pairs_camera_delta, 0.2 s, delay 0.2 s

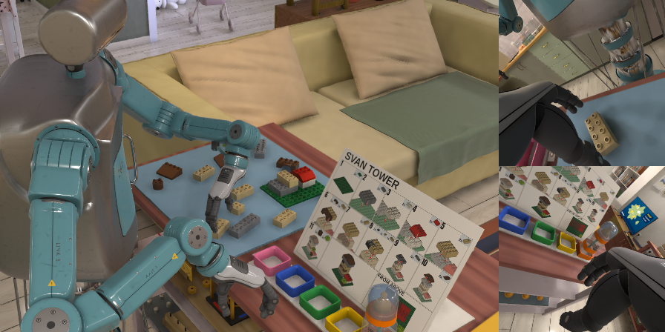R -9 282 1317, -1 87 50, 100 -4 7, 57, tips 15 10 124, 21 83 125, 4 83 125. L -75 132 1754, -1 86 50, 42 -45 78, 92, tips 16 7 124, 22 -101 125, 4 -100 125. Base. Camera 1852, 1 -87 -50

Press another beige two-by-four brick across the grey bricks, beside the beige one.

R: position x=+0 y=+0 z=+0 grip=+1 thumb thumb_x=+0 thumb_y=-1 thumb_z=+0 index index_x=+0 index_y=+0 index_z=+0 middle middle_x=+0 middle_y=+0 middle_z=+0 | L: position x=-6 y=+8 z=+3 rotation rx=+0.0 ry=+0.7 rz=-0.2 grip=-11 thumb thumb_x=+0 thumb_y=-6 thumb_z=+0 index index_x=-1 index_y=+6 index_z=+0 middle middle_x=+0 middle_y=+5 middle_z=+0 | base forward=+0 left=+0 turn_left=+0.0
